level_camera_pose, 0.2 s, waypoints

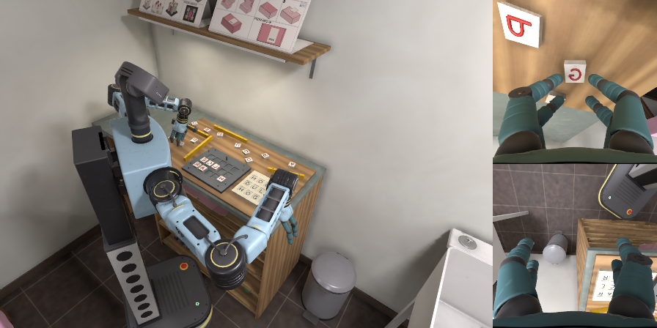R 143 804 630, 0 100 0, -83 0 55, 112, tips 19 -66 131, 19 66 131, -19 66 131, -19 -66 131. L -330 920 1297, -28 96 7, -24 0 -97, 35, tips 19 26 131, 19 -25 131, -19 -24 131, -19 24 131. Base. Camera 967, 3 64 77, 100 -5 0
R536701407500600500417500555112t500500500i500500500m500500500r500500500 L417730574472596507476500403035t500500500i500500500m500500500r500500500 B500500500

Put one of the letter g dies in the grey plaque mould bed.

L417733574472596507476500403036t500499500i500498501m500499500r500502500
